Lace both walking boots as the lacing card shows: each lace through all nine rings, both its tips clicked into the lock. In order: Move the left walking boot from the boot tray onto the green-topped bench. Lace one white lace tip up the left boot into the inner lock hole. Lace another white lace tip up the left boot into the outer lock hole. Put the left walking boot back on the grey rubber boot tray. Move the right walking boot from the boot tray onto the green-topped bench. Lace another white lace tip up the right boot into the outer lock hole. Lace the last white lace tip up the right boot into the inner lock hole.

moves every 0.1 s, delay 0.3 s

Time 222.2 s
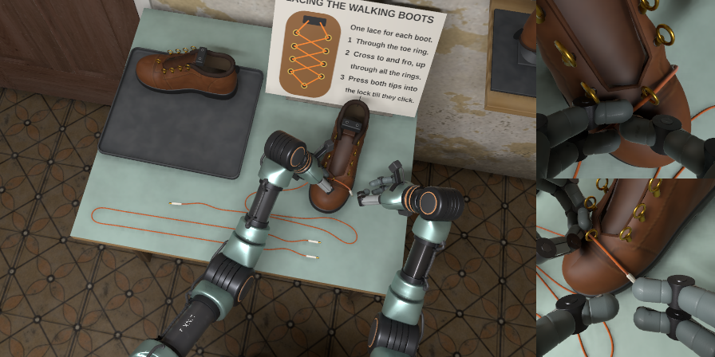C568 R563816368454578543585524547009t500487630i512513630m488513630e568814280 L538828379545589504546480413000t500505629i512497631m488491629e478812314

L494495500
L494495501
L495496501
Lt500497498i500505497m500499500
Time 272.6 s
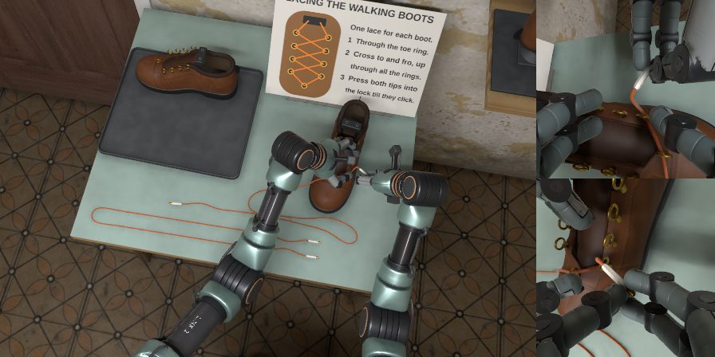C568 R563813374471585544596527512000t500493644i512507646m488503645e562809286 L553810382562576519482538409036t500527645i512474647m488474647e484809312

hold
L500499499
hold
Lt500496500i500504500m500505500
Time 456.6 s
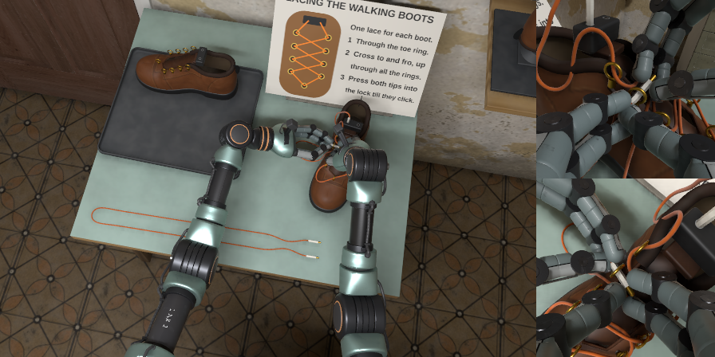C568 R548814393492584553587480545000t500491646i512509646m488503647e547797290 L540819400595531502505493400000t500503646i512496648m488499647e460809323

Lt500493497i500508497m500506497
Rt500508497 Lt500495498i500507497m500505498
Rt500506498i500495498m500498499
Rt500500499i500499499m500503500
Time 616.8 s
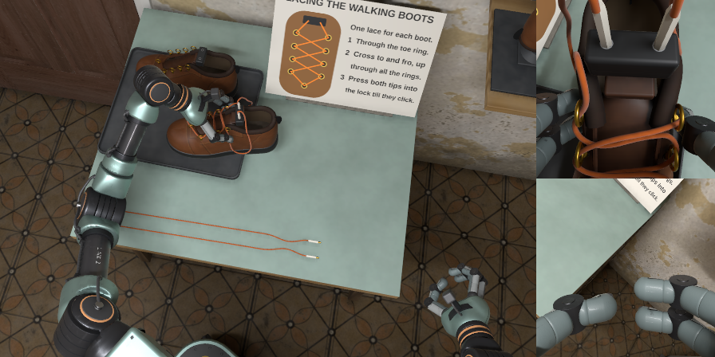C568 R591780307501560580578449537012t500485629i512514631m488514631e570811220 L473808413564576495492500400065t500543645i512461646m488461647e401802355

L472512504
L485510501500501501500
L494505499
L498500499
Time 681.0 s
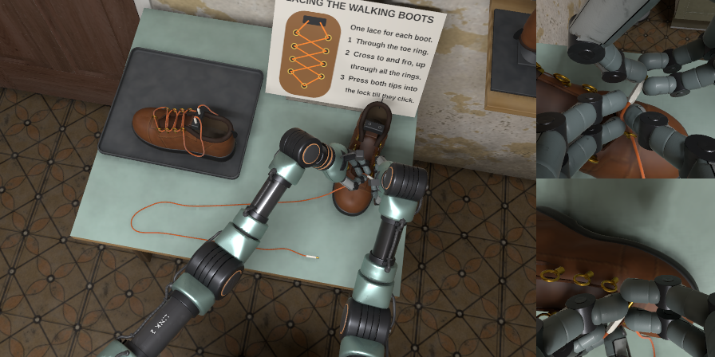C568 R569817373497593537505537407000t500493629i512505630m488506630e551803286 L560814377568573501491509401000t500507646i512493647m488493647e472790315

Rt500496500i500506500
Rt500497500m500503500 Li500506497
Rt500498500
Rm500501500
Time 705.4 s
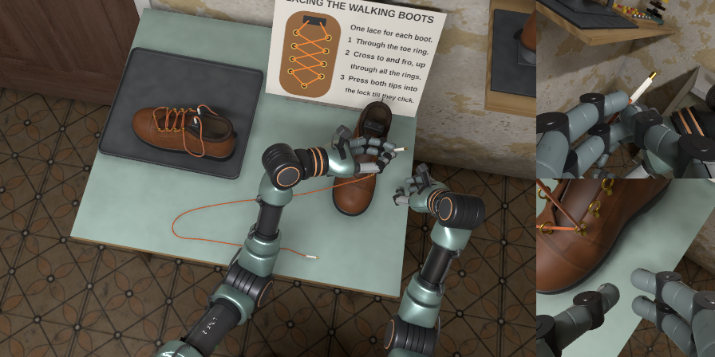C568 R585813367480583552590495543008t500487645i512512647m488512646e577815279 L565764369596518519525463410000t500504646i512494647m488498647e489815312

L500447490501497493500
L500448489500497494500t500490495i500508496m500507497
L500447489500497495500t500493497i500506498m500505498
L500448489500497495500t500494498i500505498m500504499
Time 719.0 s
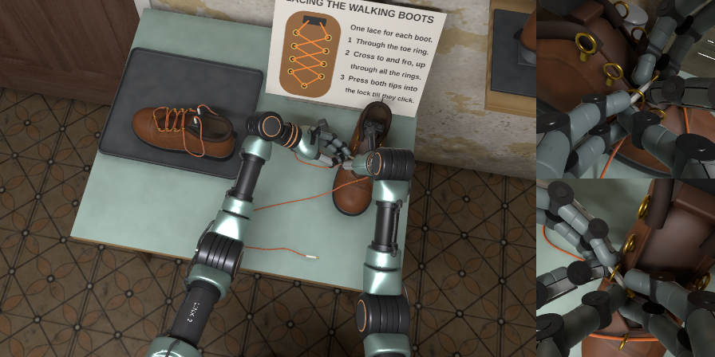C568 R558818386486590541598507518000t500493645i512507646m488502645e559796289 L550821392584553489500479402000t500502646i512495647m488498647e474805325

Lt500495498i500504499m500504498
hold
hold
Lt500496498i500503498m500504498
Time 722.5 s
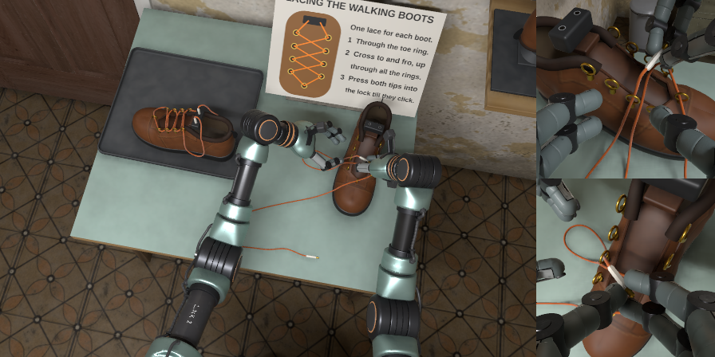C568 R564810382470584546595522522000t500493645i512507646m488502645e569801287 L547810392580560505497511401036t500527645i512474647m488474647e475810322

R500499500503497510500 L512499496506501502500
L513503497503500501500
L513505497501500500500
L512505498
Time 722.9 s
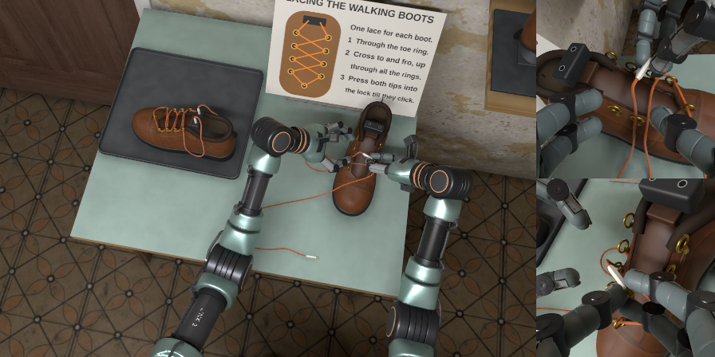C568 R566809383447567551585543531000t500493645i512507646m488502645e576805284 L551806391578562514494529405036t500527645i512474647m488474647e479812320

L509503498
L505502498
hold
hold
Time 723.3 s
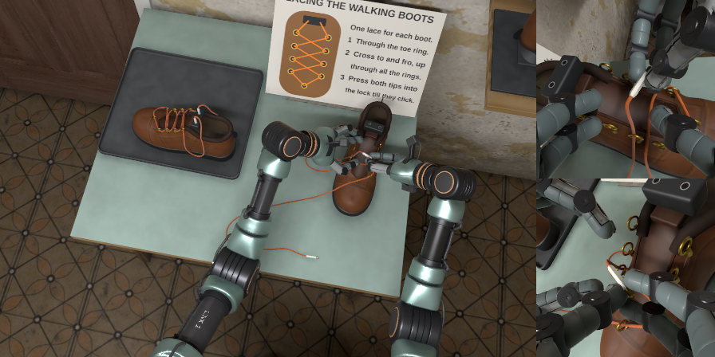C568 R566809383444565551583545533000t500493645i512507646m488502645e577804284 L557809390577562515493532405036t500527645i512474646m488474647e483812318

hold
L500499499
hold
hold
R499499499
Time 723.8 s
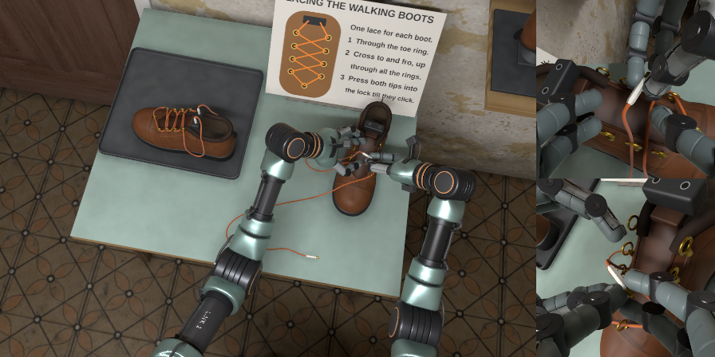C568 R566809383444565551583545533000t500493645i512507646m488502645e577804284 L558809389577562515493532405036t500527645i512474647m488474647e483812318

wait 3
Lt500492500i500508500m500509500
L499498499t500499500i500501500m500502500
L499498500t500495499i500504499m500504499
L498498500499500499500t500495500i500505500m500506500
Lt500496500i500504500m500505500
Lt500496500i500504500m500504500
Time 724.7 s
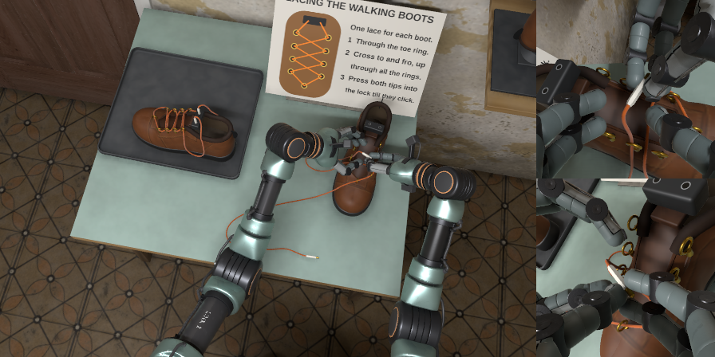C568 R566809383444565551583545533000t500493645i512507646m488502645e577804284 L558809389577562515493532405028t500523645i512478647m488478647e483812318

L500499499t500496500i500504500m500505500
Lt500496500i500504500m500505500
Lt500496500i500504500m500505500
Lt500496500i500504500m500505500
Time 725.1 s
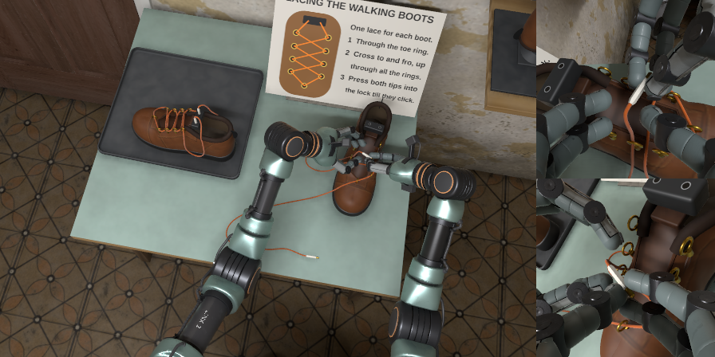C568 R566809383444565551583545533000t500493645i512507646m488502645e577804284 L557809390578561515493531405019t500518645i512482646m488483647e483812318

Lt500496500i500504500m500505500
Lt500496500i500504500m500505500
Lt500496500i500504500m500505500
Lt500496500i500504500m500505500
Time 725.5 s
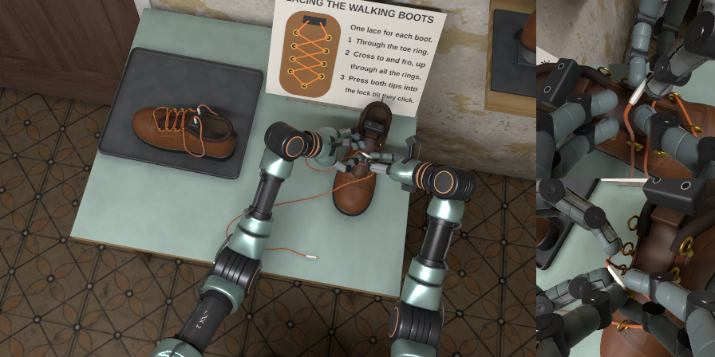C568 R566809383444565551583545533000t500493645i512507646m488502645e577804284 L557809390578561515493531405010t500514645i512486646m488488647e483812318

Lt500496500i500505500m500504500
Lt500496500i500505500m500506499
Lt500495500i500505500
Lt500495500i500505500m500505499
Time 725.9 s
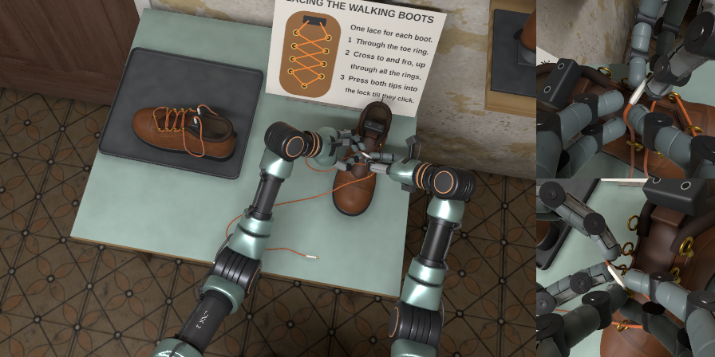C568 R566809383444565551583545533000t500493645i512507646m488502645e577804284 L557809390578561515493531405000t500509645i512491646m488494647e483812318

Lt500499499i500506499
Lt500495498i500504498m500506498
Lt500493497i500506497m500507497
Rt500504498i500495498m500498499 Li500504498
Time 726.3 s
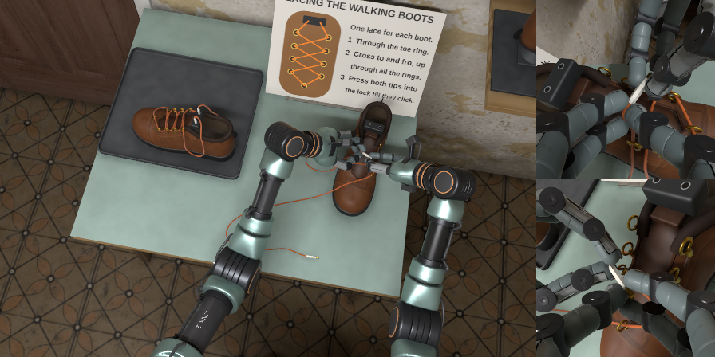C568 R566809383444565551583545533000t500493645i512507646m488502645e577804284 L557809390578561515493531405000t500508647i512494648m488495648e483812318

Rt500501500i500498500m500499500
Rt500499500i500501500m500501500
Rt500498500i500502500m500502500
Rt500497500i500504500m500504500
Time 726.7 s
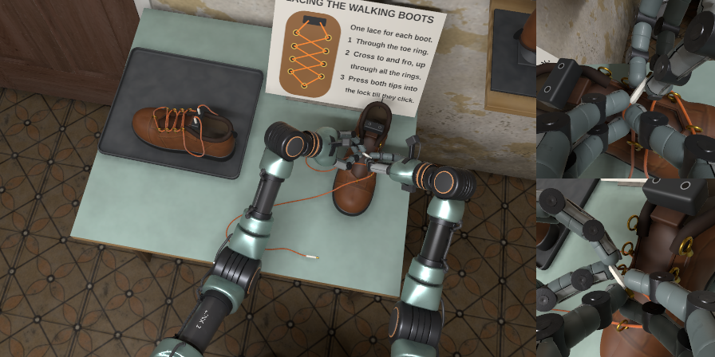C568 R566809383444565551583545533000t500493645i512507646m488502645e577804284 L557809390578561515493531405000t500508646i512495647m488496648e483812318

Rt500496500i500504500m500504500
hold
Rt500499500i500501500m500505501
Rt500499500m500505501
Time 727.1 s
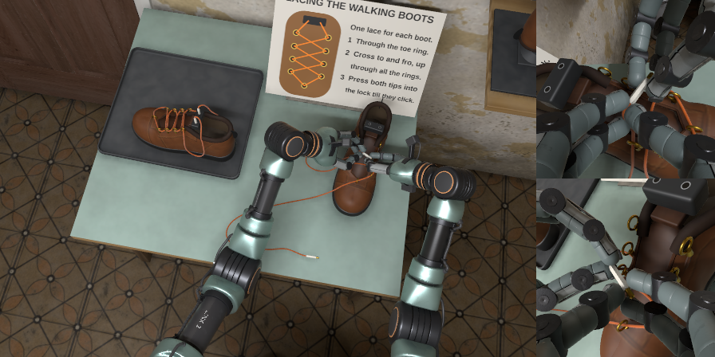C568 R566809383444565551583545533000t500490645i512509646m488504645e577804284 L557809390578561515493531405000t500507646i512495647m488497648e483812318

R502498497m500505501
R505497495501500500500 L499499499500499501500
R509498494502498500500 L499498498498496503500
R513500494505496500500 L500497497496491505500
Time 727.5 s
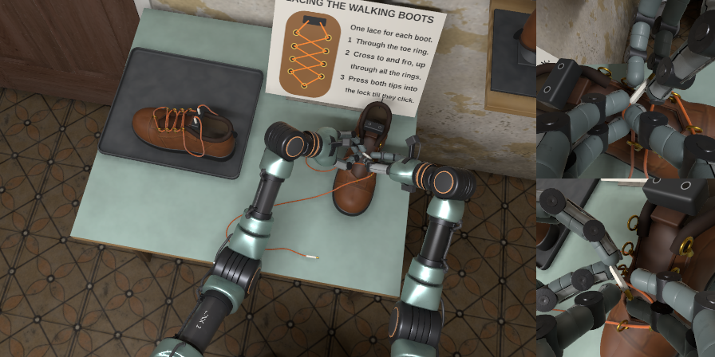C568 R566809383444565551583545533006t500487645i512512647m488510646e577805284 L557809390578561515493531405000t500507646i512495647m488497648e483812318

R517504498511491499500 L500496497493484508500
R519510503518485497500 L500496497490479510500
R522515507524482496500 L499495497488477512500
R523516509527483496500 L499496497487476513500i500505498
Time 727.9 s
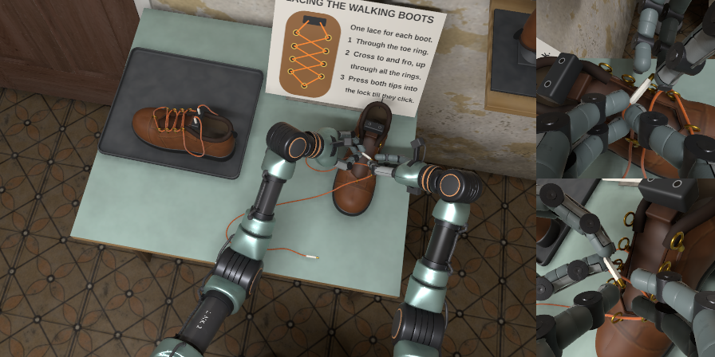C568 R569809382443564552582544537008t500487645i512512647m488512647e580806283 L557809390574565518498528404000t500507646i512495647m488497648e484811317

R520512508523487496500 L499495497488475513500
R515507505517492497500 L500496497488476513500
R507502502509496498500 L500499499491479512500
R502501499 L501502501495483510500
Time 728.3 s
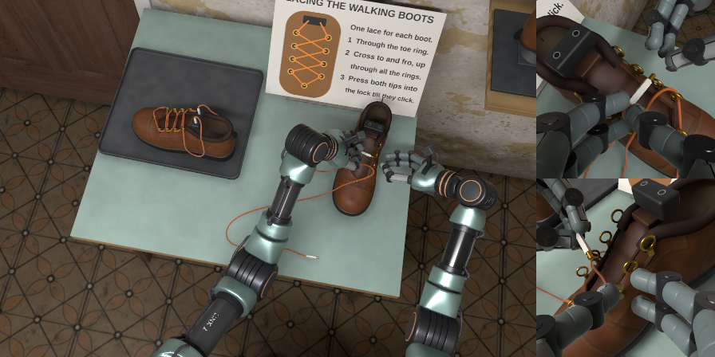C568 R578815384434551555572523565008t500487645i512512647m488512647e587806280 L556808389555579527525515404000t500507646i512495647m488497648e492806315

R499499499501500500500 L503507502499489506500
L505509503501494503500
L504508503
L503504502
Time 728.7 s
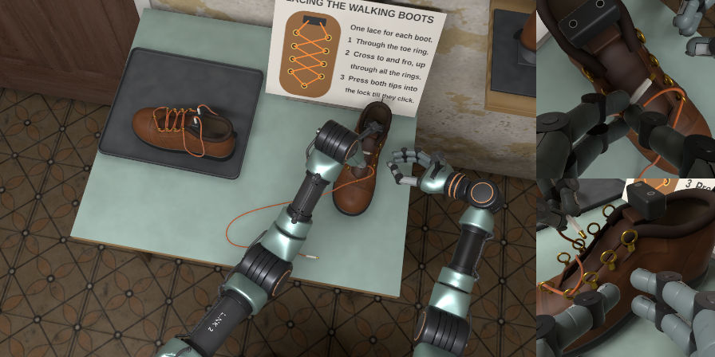C568 R582817386431545557567510573008t500487645i512512647m488512647e590804280 L556808389529591530553511416000t500507646i512495647m488497648e500794314

L501501500501500500500
hold
hold
hold
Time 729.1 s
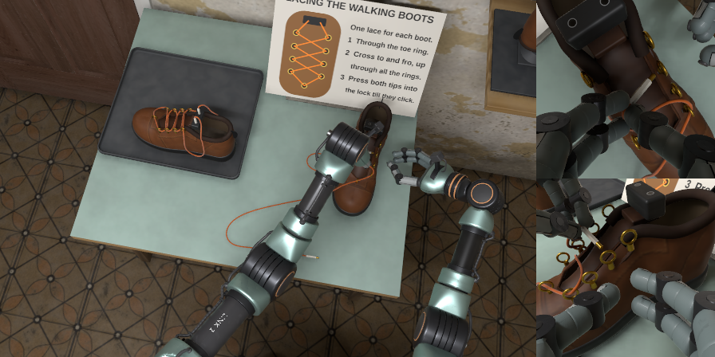C568 R582817386431544558567510573008t500487645i512512647m488512647e590804280 L558812391527591532556513418000t500507646i512495647m488497648e500793314

hold
hold
L498500499
hold
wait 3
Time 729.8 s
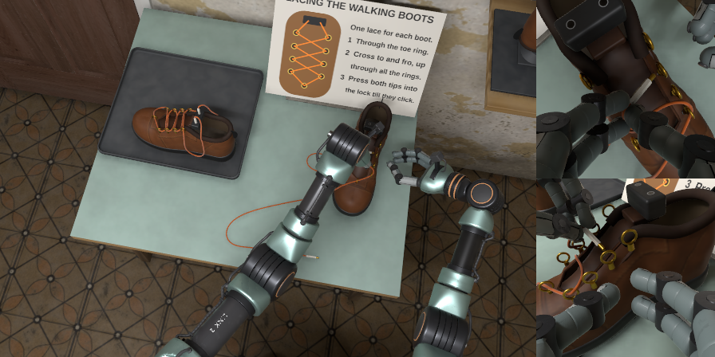C568 R582817386431544557567510573008t500487645i512512647m488512647e590804280 L558812391527591533556513418000t500507646i512495647m488497648e500794314

hold
R497499499500499499500
R494499501 L499499499500501500500
R491499502499499499500 L500499499
R491500501499499498500 L501499498500502501500
R494499500 L504500498
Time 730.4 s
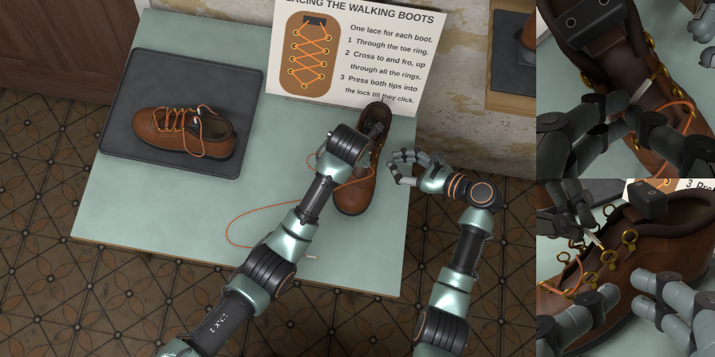C568 R581817386431545557567509574008t500487645i512512647m488512647e590803280 L558812391527591532555513418000t500507646i512495647m488497648e500794314

L507501498
R499499499 L509502498
R498500499 L509502498
R495500501 L509502499
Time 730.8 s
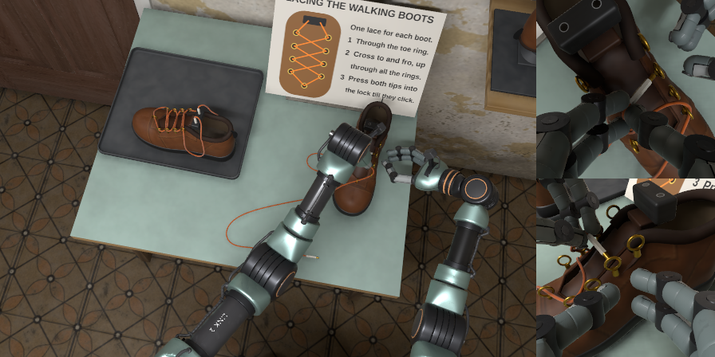C568 R579817387431546556566509574008t500487645i512512647m488512647e589802281 L560812390526591532554514417000t500507646i512495647m488497648e501793314

R492501502 L508502499
R491501502 L507502498
R492501502 L504501498
R495500501 L502500499
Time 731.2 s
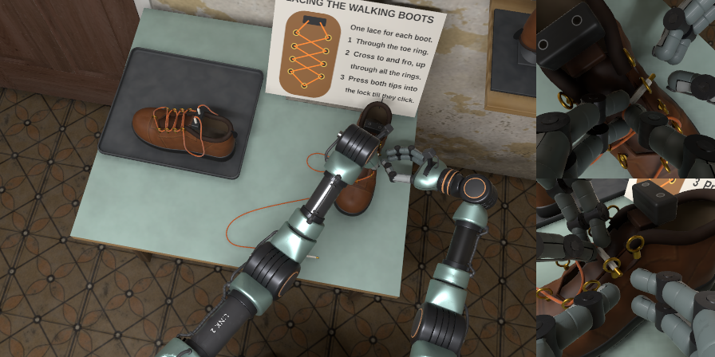C568 R578818388431546556566509574008t500487645i512512647m488512647e588801282 L564814390526591532553514417000t500507646i512495647m488497648e502789314

L500499499
L500499499500500499500
hold
L499499498
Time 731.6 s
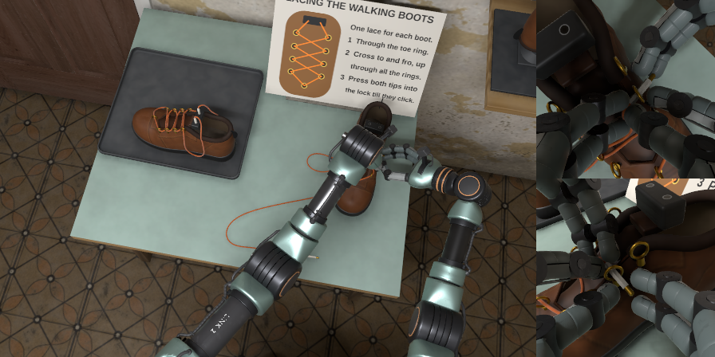C568 R576819389431546556566509574008t500487645i512512647m488512647e587800282 L566814390526591532554514417000t500507646i512495647m488497648e503788313

hold
hold
hold
hold
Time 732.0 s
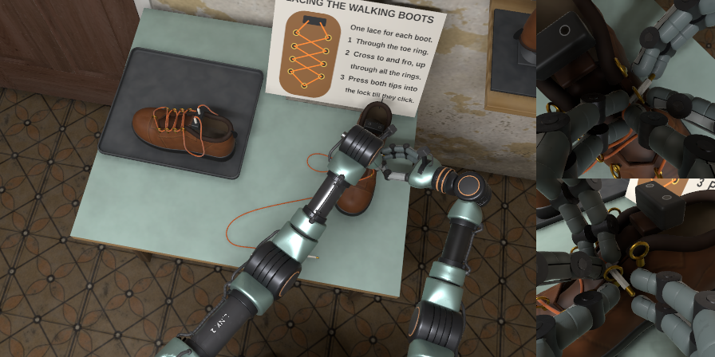C568 R576819389431546556566509574008t500487645i512512647m488512647e587800283 L566815390527591532554513417000t500507646i512494648m488497648e502789313

R498499498
hold
R498498497
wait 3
R500499499501500501500 Lt500493497
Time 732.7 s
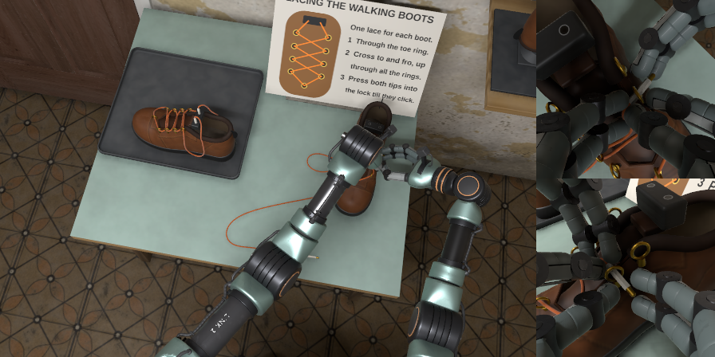C568 R575818389431546556566509574008t500487645i512512647m488512647e587801282 L566815390527591532554513417000t500507646i512494648m488497648e502789313

R500500500502500501500
Li500506497
R499500499502501501500
Lt500492497m500507497
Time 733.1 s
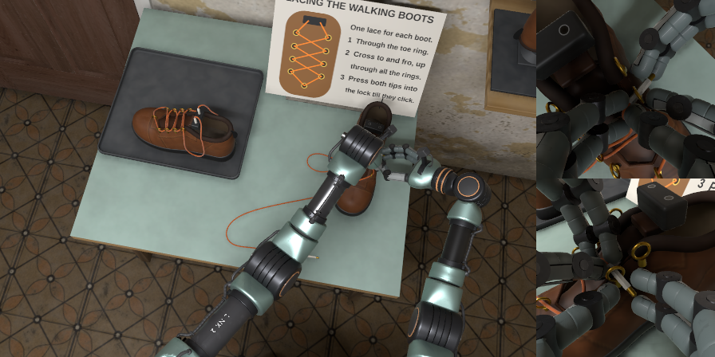C568 R576819389431545556566509574008t500487645i512512647m488512647e587801282 L566815390527591532554513417000t500507646i512494648m488497648e502789313

hold
hold
Li500507497
Rt500504500i500496500m500496500
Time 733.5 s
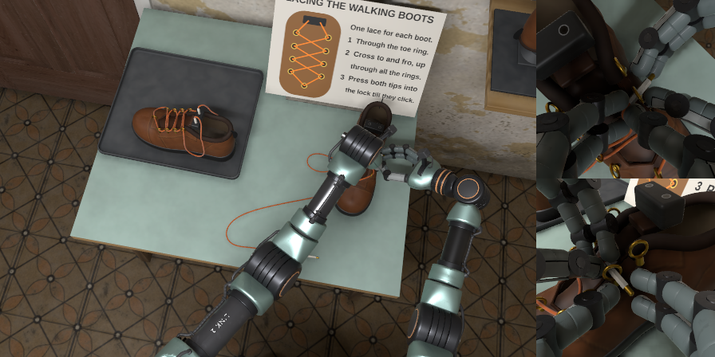C568 R576819389431544558567508574008t500487645i512512647m488512647e587803282 L566815390527591532554513417000t500507646i512494647m488497648e502789313

Ri500495500m500495500
Rt500504500i500495500m500495500
Rt500504500i500495500m500495500
Rt500502499i500499499m500499499
Rt500505497i500497498m500498498
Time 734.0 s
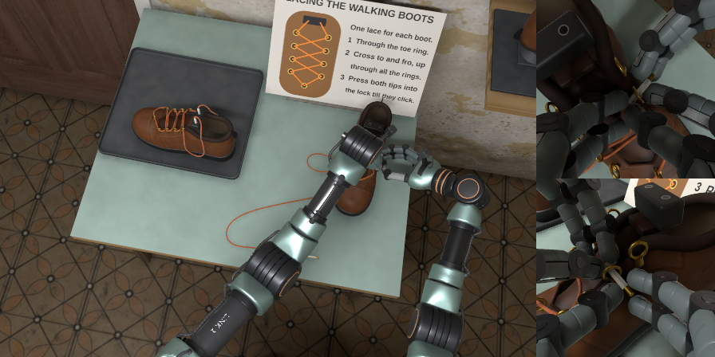C568 R576819389431544558567508574001t500490645i512508647m488508647e587803282 L566815390527591532554513417000t500507646i512494647m488497648e502789313

Rt500507496i500496497m500497498
Lt500492496
Ri500496498m500497499
Rt500506498
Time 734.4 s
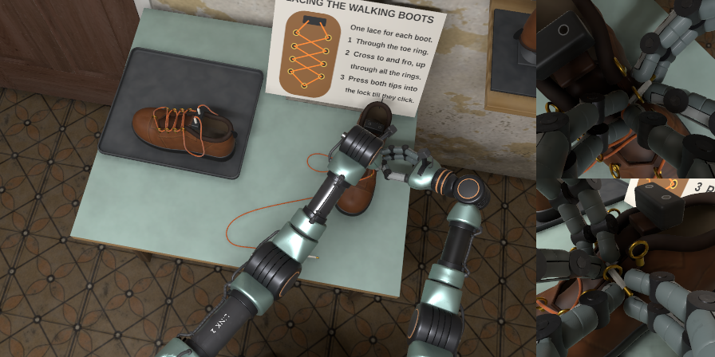C568 R576819389431544558567508574000t500491645i512507646m488505645e587803282 L566815390527591532554513417000t500507646i512494647m488497648e502789313

Ri500496499
hold
Lt500495497i500505497m500504497
Lt500500499i500500499m500498499
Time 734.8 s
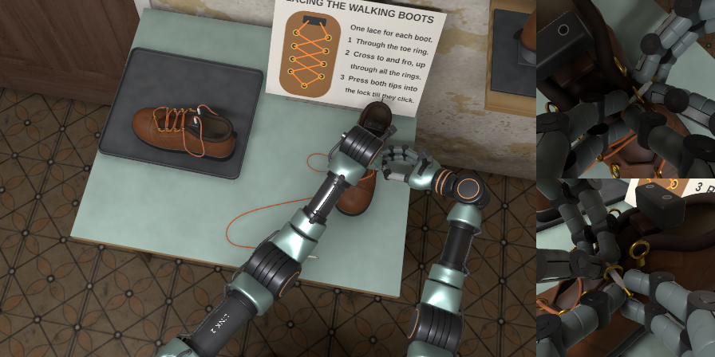C568 R576819389431544557567508574000t500492645i512507646m488503644e587803282 L566815390527591532554513417000t500507646i512494647m488497648e502789313

Lt500504499i500497499m500494499
Li500496500m500493500
Ri500495498 Lt500505500i500496500m500494500
Lt500502500
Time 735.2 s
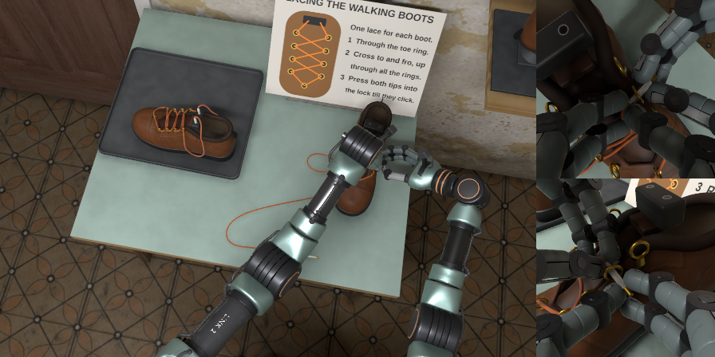C568 R576819389431544557567508574000t500492645i512507646m488503644e587803282 L566815390527591532554513417000t500508645i512493647m488495647e502789313

Li500499500m500499500
hold
R501499499 Lm500501500
R504500499
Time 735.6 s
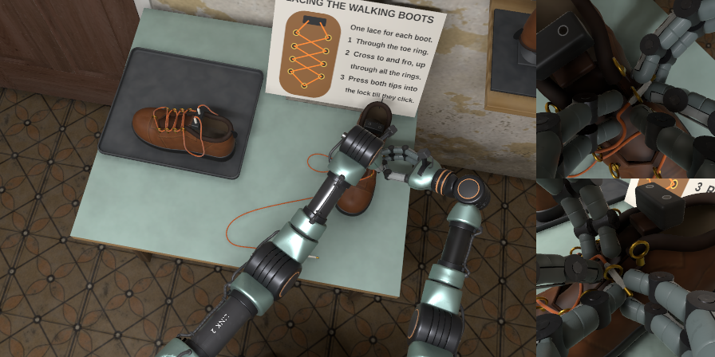C568 R576819389431544558567508574000t500492645i512507646m488503644e587803282 L566814390527591532554513417005t500512645i512489647m488489647e503789313

R508501499
R511501499
R511500499t500502499i500497499m500501501
R509498499i500498499m500502501
R505499498t500501500
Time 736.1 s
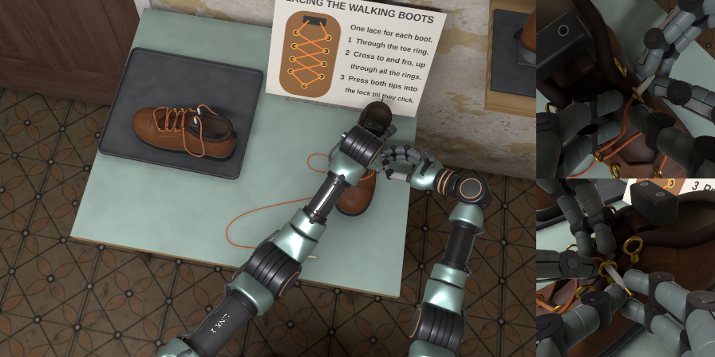C568 R578819389431544558567508574000t500492645i512507646m488503644e588801282 L566815390527591532554513417005t500512645i512489647m488490647e502789313

R502498498
hold
hold
hold
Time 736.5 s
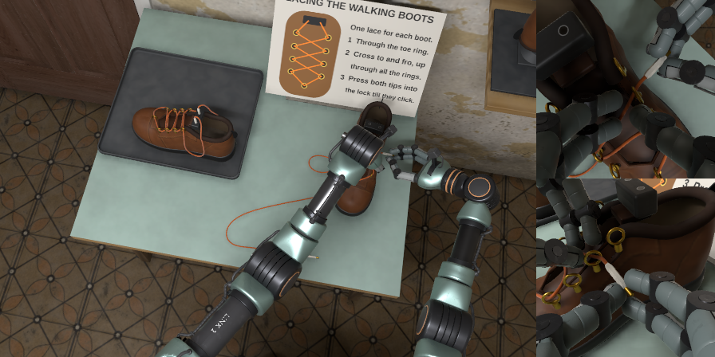C568 R582820390431543558567508574000t500492645i512507646m488504645e590797282 L566815390527591532554513417005t500512645i512489647m488490647e502789313

hold
R500498497 L497496498
R502497497 L496493497
R505495496 L493488496
R507492495498501500500 L492485494500501500500t500504500i500496500m500495500
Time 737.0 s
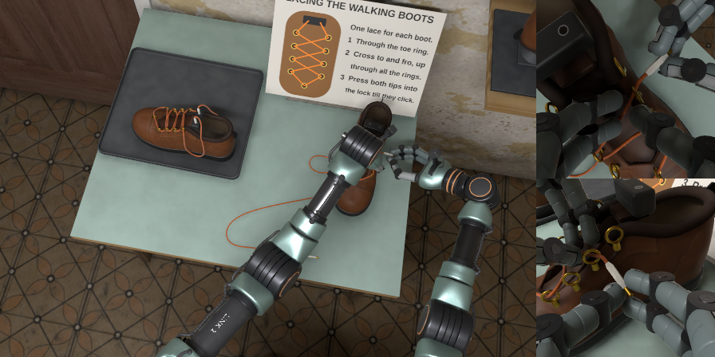C568 R582820390431544558567508574000t500491645i512507646m488505645e590796282 L566815390527591532554513417005t500512645i512489647m488490647e502789313

R505487494494504499500 L492484495502505499500t500513500i500487500m500487500
R500484492489508499500 L494485497504511497500t500515500i500485500m500485500
R494482490483513499500 L496487500507518495500
R490482490479516499500 L499489503509523493500
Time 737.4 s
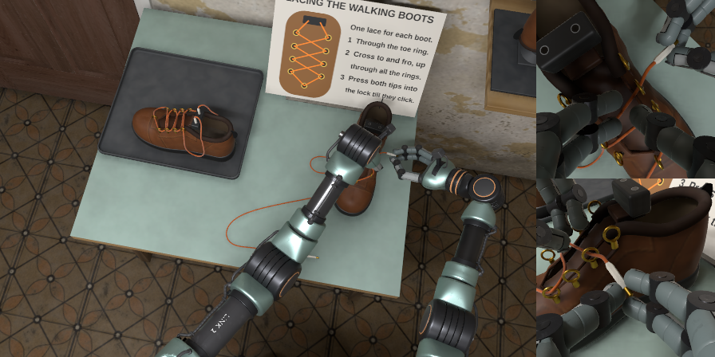C568 R584818389431544557567509574000t500491645i512507646m488505645e592795282 L564810389527591532553513416006t500512645i512489647m488489647e502790313

R489482491478517499500t500504498i500497499m500499500 L501491504510526492500
R490484492478517500500 L501490504510527492500
R494488494483513500500t500505498i500496499m500498500 L502492504510525492500m500499500
R496491495488509500500t500502499i500497499m500501500 L504494503509522493500
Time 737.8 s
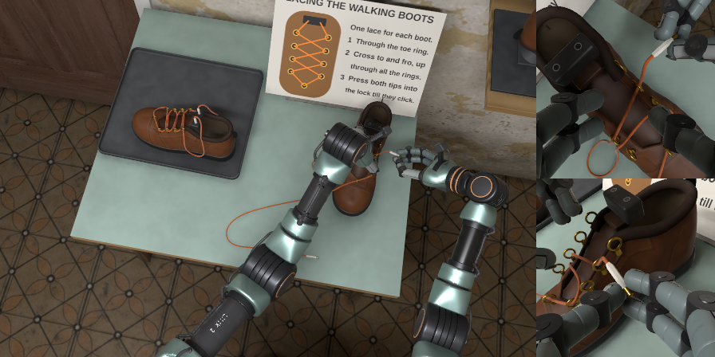C568 R583811385443559556580526554000t500492645i512507646m488505645e587801282 L563805389543585531530519406035t500527645i512474647m488475647e498796315

R497496497493504500500m500501500 L507498502506516495500
L510502500503510497500
L511506499
L512507498501501499500
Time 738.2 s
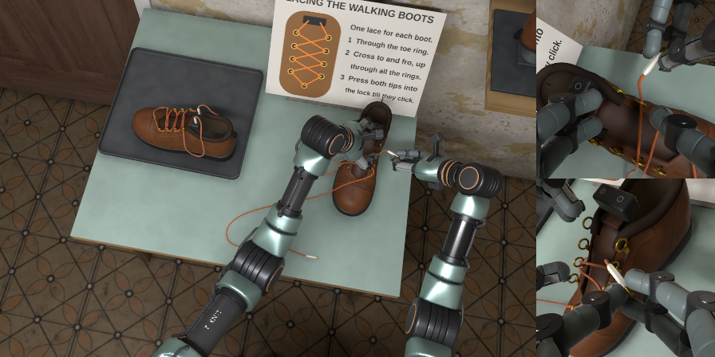C568 R581807383451571551587536533000t500492645i512508647m488504646e584797285 L565802391561575523500530405036t500527645i512474647m488474647e494797318

L510506497
L507505497
L503503498
L501501499
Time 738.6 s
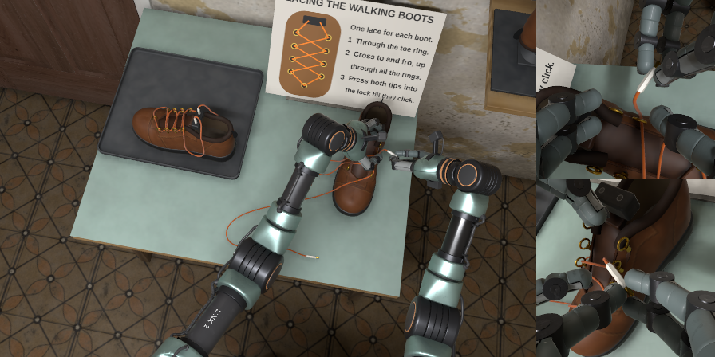C568 R581807383451571550587537533000t500492645i512508647m488505646e584796285 L570804391564574521495532405036t500527645i512474647m488474647e494796318

hold
hold
L499498499499499499500t500496500i500505500m500504500
L499499499498499499500t500489500i500511500m500511500
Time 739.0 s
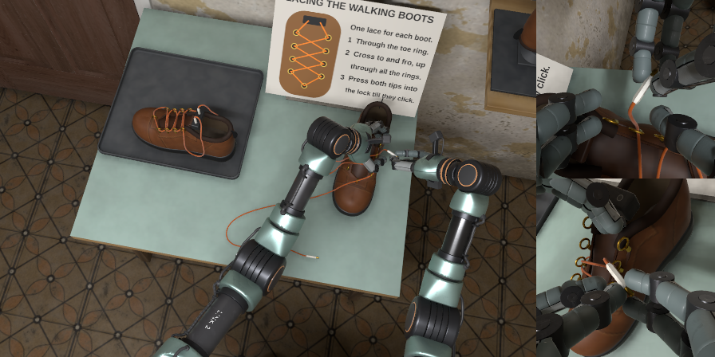C568 R581807383451571550587537533000t500492645i512508647m488505646e584796285 L572806390564574521495532405036t500527645i512474647m488474647e495797317

L498500498497499498500t500497499i500503499m500503499
L498500498497499498500t500498500i500503500m500502500
Lt500500501i500501500m500501500
L499499499499499499500t500496499i500504499m500504499
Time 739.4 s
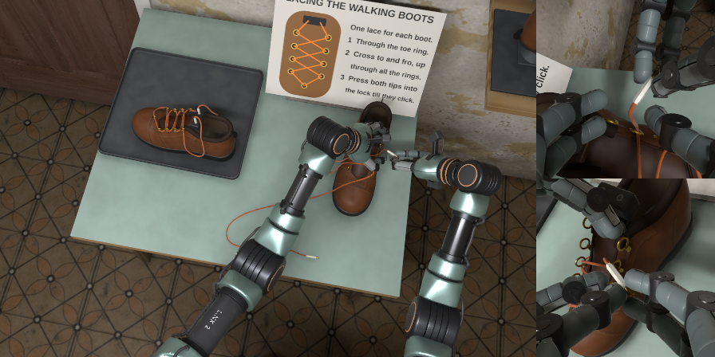C568 R581807383451571550587537533000t500492645i512508647m488505646e584796285 L572806390565573520496529404023t500520645i512481647m488480647e495797317

Lt500498500i500503500m500503500
Lt500495500i500505500m500504500
Lm500503501
Lt500496500i500505500m500504500
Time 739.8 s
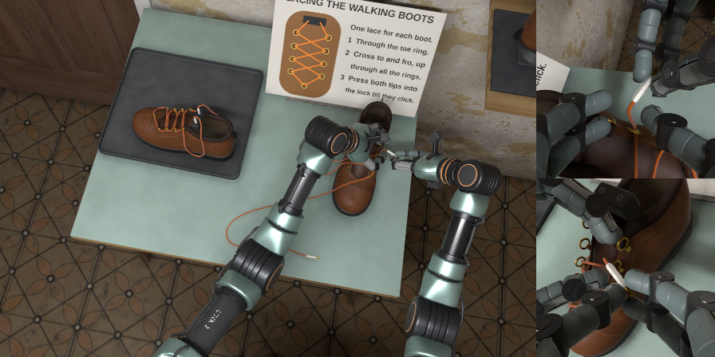C568 R581807383451571550587537533000t500492645i512508647m488505646e584796285 L572806390566573519498527404020t500519645i512482646m488482646e494797318

Lt500495500i500505500m500505500
Li500505500m500505500
Lt500496500i500505500m500505500
Lt500495500i500505500m500505500
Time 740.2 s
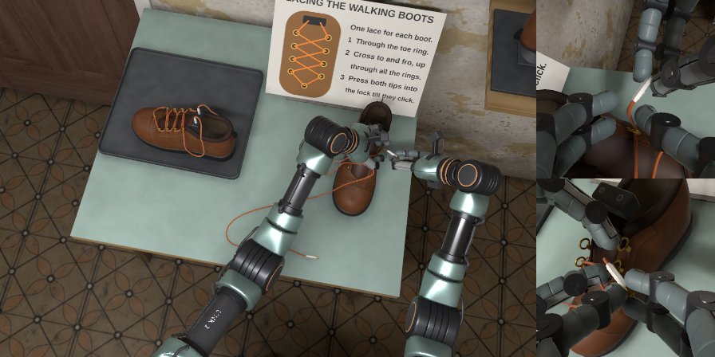C568 R581807383451571550587537533000t500492645i512508647m488505646e584796285 L572806390566573519498527404010t500514645i512488647m488486647e494797318

Li500505500m500505500
Rt500501500 Lt500495500i500505500m500505500
Ri500499500 Lt500495500i500506500m500505500
Rt500499500i500501500m500501500 Lt500495500m500505500
